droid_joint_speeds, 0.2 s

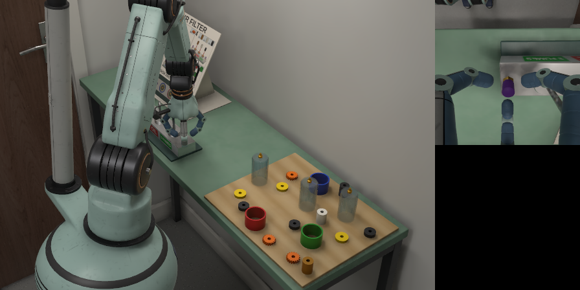R joints -41 24 120 -9 32 -12, 300 272 907, -1 -1 -100, 50 86 -1, 42, tips 0 -29 133, 25 14 133, -25 14 132. Torso joints 283. Base. Camera -465 -1045 1991, 45 67 -59, 83 -56 -1

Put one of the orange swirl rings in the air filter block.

[-0.01, -0.08, 0.00, 0.02, 0.08, -0.02, 0.70, 0.000, 0.000, 0.000, 0.000, 0.000, 0.000, 0.000, 0.000, 0.000, 0.000, 0.000, 0.000, 0.00]
